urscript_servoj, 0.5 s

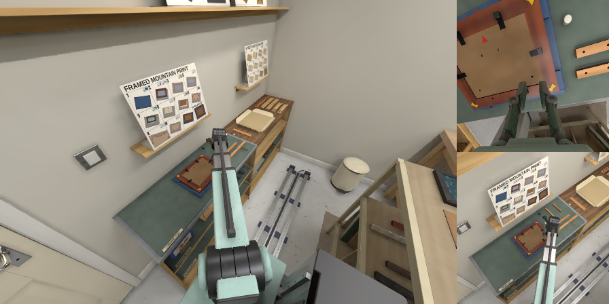R joints 50 88 82 82 8 -85 -35, 482 -466 87, 14 5 -99, -26 -96 -9, 24. Torso joints 664. Base. Head -56 42. Camera 1 100 840, 41 -62 -67, -83 -55 0
servoj([0.8753, 1.5354, 0.082, 0.082, 0.1447, -1.4873, -0.6187])
rq_move(191)
set_torso([0.664])
set_base([0.000, 0.000, 0.0000])
set_head([-0.9853, 0.7344])

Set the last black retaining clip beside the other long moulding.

servoj([0.8971, 1.5272, 0.133, 0.133, 0.3200, -1.5775, 0.1420])
set_base([0.000, 0.000, 0.0003])
